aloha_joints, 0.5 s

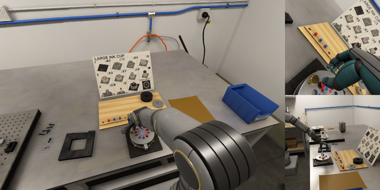R joints 41 -3 50 134 -1 11 5, 438 72 92, 0 0 -100, 99 11 0, 21, tips 13 23 104, 20 56 105, 5 56 105. Torso joints 580. Base. Camera 20 136 661, 73 -21 -65, -27 -96 0
[0.717, -0.052, 0.880, 2.340, -0.024, 0.191, 0.091, 0.26, 0.013, 0.023, 0.104, 0.020, 0.056, 0.105, 0.005, 0.056, 0.105, 0.580, 0.000, 0.000, 0.000]

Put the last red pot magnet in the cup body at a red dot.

[0.479, 0.603, 0.848, 1.771, -0.378, 0.368, -0.208, 0.27, 0.013, 0.023, 0.104, 0.020, 0.056, 0.105, 0.005, 0.056, 0.105, 0.579, 0.000, 0.000, 0.000]
